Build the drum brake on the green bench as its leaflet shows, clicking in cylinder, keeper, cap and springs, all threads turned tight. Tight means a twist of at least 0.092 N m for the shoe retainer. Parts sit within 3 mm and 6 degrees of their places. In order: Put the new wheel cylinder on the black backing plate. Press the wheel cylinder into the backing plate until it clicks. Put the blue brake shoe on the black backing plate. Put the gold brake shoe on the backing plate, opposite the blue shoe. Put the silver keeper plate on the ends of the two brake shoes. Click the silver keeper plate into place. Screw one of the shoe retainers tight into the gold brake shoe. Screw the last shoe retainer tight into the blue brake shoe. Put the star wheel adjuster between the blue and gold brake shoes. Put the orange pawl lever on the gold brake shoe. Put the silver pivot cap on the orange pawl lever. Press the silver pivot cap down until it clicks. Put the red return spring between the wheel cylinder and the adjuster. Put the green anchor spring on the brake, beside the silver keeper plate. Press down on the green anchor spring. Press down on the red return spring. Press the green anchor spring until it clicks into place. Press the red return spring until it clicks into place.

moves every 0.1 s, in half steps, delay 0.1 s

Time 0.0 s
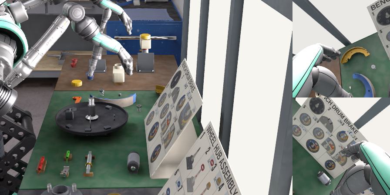C523 R474619582500600499595500530096t515488623i521606624m504606625r487607622l472604602e396628550 L472616686500600500405500469096t515512623i521394624m504394625r487393622l472396602e408589751

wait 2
Li501500500r500511501l500502501
Li502500500m501500500r500542494l502524507
Li502500500m502500500r502563467l506554496
Lr503549448l507560468
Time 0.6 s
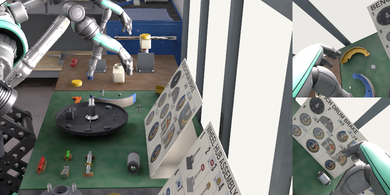C523 R474619582500600499595500530096t515488623i521606624m504606625r487607622l472604602e396628550 L472616686500600500405500469096t515512623i523395624m505394625r487425619l473412608e408589751

Lr502521458l505537455
Ll501510466
hold
Lr500500498l500498495
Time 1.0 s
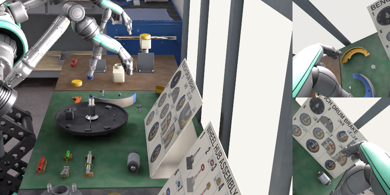C523 R474619582500600499595500530096t515488623i521606624m504606625r487607622l472604602e396628550 L472616686500600500405500469096t515512623i523394624m506394625r490460570l478462564e408589751

Lr500500498l500499497
Ri501500500r500489501l500498501 Lr500500498l501500498
Ri502500500m501500500r500458494l502476507 Lr500500498
Rm502500500r502437467l506446496 Lr500500498
Rm502500500r503451448l507440468
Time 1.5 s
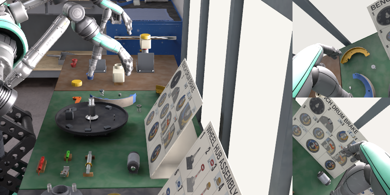C523 R474619582500600499595500530096t515488623i522605624m504606625r487588622l472597606e396628550 L472616686500600500405500469096t515512623i523394624m506394625r490460568l479461560e408589751

Ri501500500l505463455 Lr500499499
Rl501490466
hold
Rr500500498l500502495
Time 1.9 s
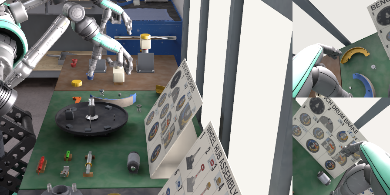C523 R474619582500600499595500530096t515488623i524605624m506606625r490539571l479538566e395628550 L472616686500600500405500469096t515512623i523394624m506394625r490460566l479461560e408589751

R498492500r500501496l501501497 L498492500e507514497
R498476498r500501496e514498508 L498474498e514526489
R498458498500500498500r500500498l500500499e523490512 L498458498500500498500e515524483
R498450500r500500499e523478512 L498452498e512520475
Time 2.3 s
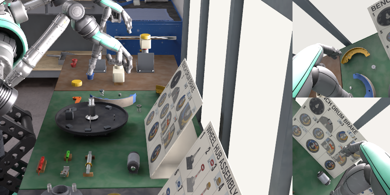C523 R474617582500600500595501530096t515488623i524605624m506606625r490540567l479539560e397627550 L472614686500600500405500469096t515512623i523394624m506394625r490460566l479461560e409592750

R498458500e518476511 L498460502e509522472
R502466500e515478513 L500468502500500502500e505518473
R504484501e515496515 L504488501e507530472
R502498502500500502500e512506512 Le506530480
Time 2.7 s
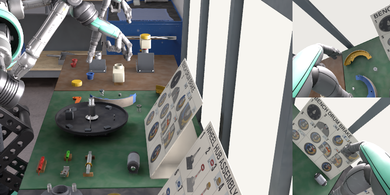C523 R474607582501600500595500530096t515488623i524605624m506606625r490540566l479539560e401623553 L471604686500600500405500469096t515512623i523394624m506394625r490460566l479461560e411595745

L502506502
hold
L498498500
hold
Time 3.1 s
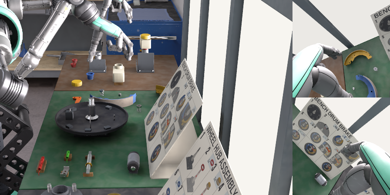C523 R474608582499600500595501530096t515488623i524605624m506606625r490540566l479539560e403623554 L472605686500600500405500469096t515512623i523394624m506394625r490460566l479461560e412599742

B499500496
B498500487
B497500475
B495501464
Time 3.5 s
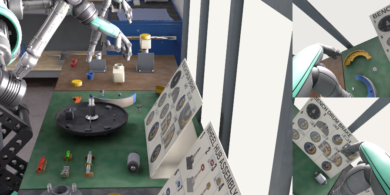C523 R473607580500600500596501529096t515488623i524605624m506606625r490540566l479539560e400623553 L472605684500600500405500470096t515512623i523394624m506394625r490460566l479461560e412599741

B493501453
B492501444
B491501436
B490501430
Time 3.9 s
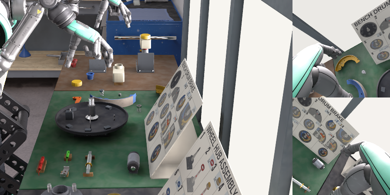C523 R457607564500600500599501516096t515488623i524605624m506606625r490540566l479539560e382623547 L470605667500600500401500483096t515512623i523394624m506394625r490460566l479461560e419599732

B490501425
B489501422
B489502420
B489502421
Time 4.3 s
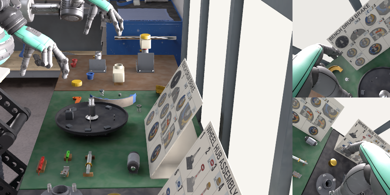C523 R428607542500600500600500494096t515488623i524605624m506606625r490540566l479539560e351623542 L463605640500600500400500505096t515512623i523394624m506394625r490460566l479461560e427599714

B490501424
B490501429
B491501436
B492501444
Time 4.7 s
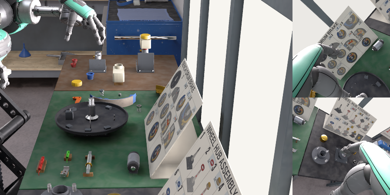C523 R392607527500600500596500471096t515488623i524605624m506606625r490540566l479539560e318623544 L449604615500600500404500527096t515512623i523394624m506394625r490460566l479461560e430599695

B494500453
B495500462
B496500474
B498501486
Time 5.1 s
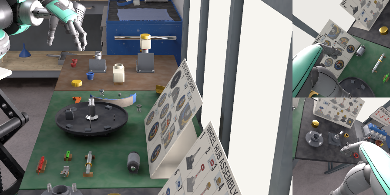C523 R368607522500600500591500458096t515488623i524605624m506606625r490540566l479539560e297623549 L437604600500600500409500541096t515512623i523394624m506394625r490460566l479461560e431599682

hold
hold
hold
hold
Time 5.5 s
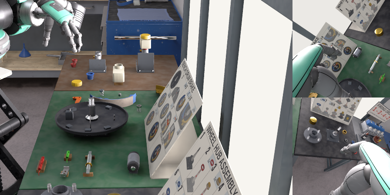C523 R365607521500600500590500456096t515488623i524605624m506606625r490540566l479539560e294623551 L435605598500600500410500543096t515512623i523394624m506394625r490460566l479461560e431599680

hold
hold
hold
hold
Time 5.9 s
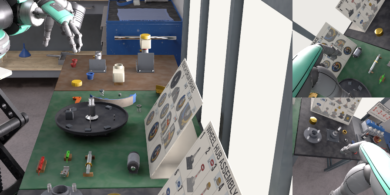C523 R364607521500600500590500456096t515488623i524605624m506606625r490540566l479539560e294623551 L435604598500600500410500543096t515512623i523394624m506394625r490460566l479461560e431599680

hold
Re512512500
Re522516498
R502500502t500503501i500494501m500497500 L501502504t500497501i500506501m500503500
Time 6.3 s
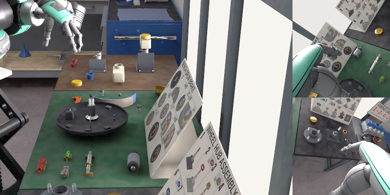C523 R365607521500600500590500455096t515488623i524605624m506606625r490540566l479539560e295624551 L435605598500600500410500543096t515512623i523394624m506394625r490460566l479461560e431599680

R520510508t500508501i500489501m500492500 L507512517500502500500t500492501i500511501m500508500e513504524
R540518517498498500500t500512501i500486500m500488500e492492500 L515524536500504500500t500488501i501514501m500512500e524502550
R560528527496496499500t500512500i500488500m500488500e486486501 L525538556498510502500t500488500i501512500m500512500e536504585
R576536534493492495500t500511500i500488500m500488500e492488500 L530550574496518503500t500489500i500511500m500512500e538506613
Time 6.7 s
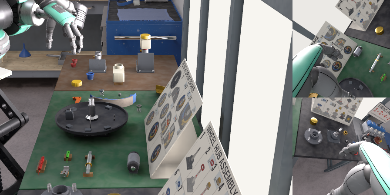C523 R369610522499600500590500456085t515496624i524594625m506598625r490540566l479539560e296625550 L436607601500600500411500545085t515504624i523406626m506402625r490460566l479461560e433600685

R591546540493490493500t500512500i500488500m500488500 L534560585497522505500t500488500i500511500m500512500e530526627
R598550543491490494500t500513500i500495500m500488500e511486492 L538564591497524507500t500486500i500511500m500512500e518548627
R602552542490490492500t500505500i500496500m500495500e514474487 L538566591497526507500t500488500i500512500m500512500e503556626
R600552542492488491500t500503500m500495500e524480487 L538568591499526504500t500490500i500512500m500512500e491558624
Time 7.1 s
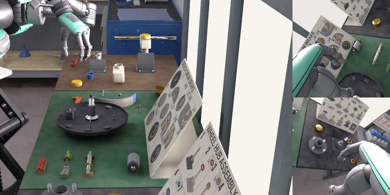C523 R387619530502600494592496462055t515511624i524580625m506583625r490540566l479539560e296621549 L443619618497600498418499558055t515489624i524421626m506418625r490460566l479461560e440605711

R599550540492488491500t500503500m500498500e549510491 L538566591499526504500t500491500i500513500m500512500e478554618
R602550542490490490500t501520497i499490499m500490498r500500498l500500498e575546496 L538568591499526504500t500491500i500506500m500512500
R604552543490488490500t500501500i500499500m500499500r499500500l501500500 L539570590497526507500t500490500i500506500m500505500
R602552544492488491500t500497500r500500501 L539570590497526507500t500496500m500505500
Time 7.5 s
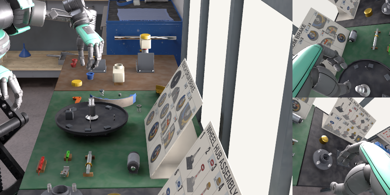C523 R408630538508599487595489470041t515520624i523576625m506576625r490540566l479539559e306622547 L451634637493600497431497572027t515476624i524435626m506433626r490460566l479461560e435616736

R602552544492488491500t499492501r500500501l500500501 L538570591499524504500t500496500
R602552542490490490500 L535570589499524504500t500496499i499503499m500503499
R600554542490490490500i500501500 L537570587499526506500t501484495i499508497m500507497r500500497l500499498
R600556542490488490500 L537572587499526506500t500498500i500501500m500501500r500500499l500499500
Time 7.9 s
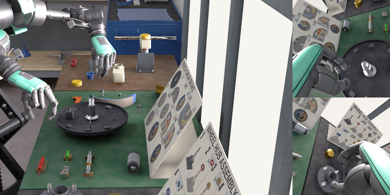C523 R430641546514597482596482479045t515517624i524577625m506577625r490540566l479539560e323633550 L459649657489599497446496584017t515470624i524439626m506438625r490460566l479461560e425618757

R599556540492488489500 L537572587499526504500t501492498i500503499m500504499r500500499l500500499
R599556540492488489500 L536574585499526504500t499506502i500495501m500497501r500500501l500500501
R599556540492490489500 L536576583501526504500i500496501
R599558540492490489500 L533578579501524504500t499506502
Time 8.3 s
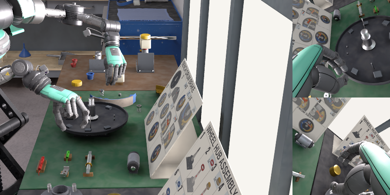C523 R452653554522595478596475488046t515516624i524578625m506578625r490540566l478539560e338641558 L467665675484599499463495593005t516462623i523442624m506442624r490460565l479461559e418617766

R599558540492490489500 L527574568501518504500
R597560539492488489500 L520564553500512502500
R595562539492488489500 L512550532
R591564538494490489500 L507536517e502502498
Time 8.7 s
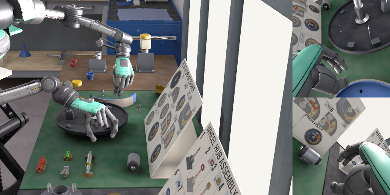C523 R473666563529592475595469498046t515516624i524578625m506578625r490540566l478539560e352644568 L473681690481598501476494597015t515468625i523438626m506439625r490460566l479461560e416620767

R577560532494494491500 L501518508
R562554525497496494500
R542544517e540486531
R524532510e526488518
